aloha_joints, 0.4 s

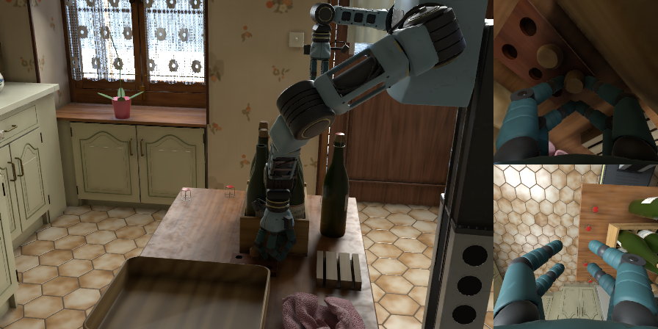R joints 109 110 -106 127 86 -95 -78, 308 -441 393, 0 0 -100, -10 99 0, 33, tips 19 -25 131, 19 25 131, -19 25 131, -19 -25 131. L joints 62 16 -124 76 -114 46 -52, 372 88 37, 0 0 -100, -64 -77 0, 20, tips 19 17 130, 19 -19 131, -19 -5 126, -19 6 126. Torso joints 869. Base. Camera 245 1291 724, 16 -93 -34, -98 -17 1
[1.083, 0.286, -2.162, 1.330, -1.992, 0.805, -0.902, 0.18, 0.019, 0.017, 0.130, 0.019, -0.019, 0.131, -0.019, -0.005, 0.126, -0.019, 0.006, 0.126, 1.897, 1.921, -1.843, 2.213, 1.503, -1.661, -1.370, 0.30, 0.019, -0.025, 0.131, 0.019, 0.025, 0.131, -0.019, 0.025, 0.131, -0.019, -0.025, 0.131, 0.869, 0.000, 0.000, 0.000]

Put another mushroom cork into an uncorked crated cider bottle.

[1.142, 0.329, -2.155, 1.438, -1.998, 0.848, -0.867, 0.05, 0.019, 0.004, 0.125, 0.019, 0.003, 0.121, -0.019, 0.000, 0.123, -0.019, 0.000, 0.123, 1.897, 1.921, -1.843, 2.214, 1.502, -1.661, -1.369, 0.29, 0.019, -0.025, 0.131, 0.019, 0.025, 0.131, -0.019, 0.025, 0.131, -0.019, -0.025, 0.131, 0.869, 0.000, 0.000, 0.000]
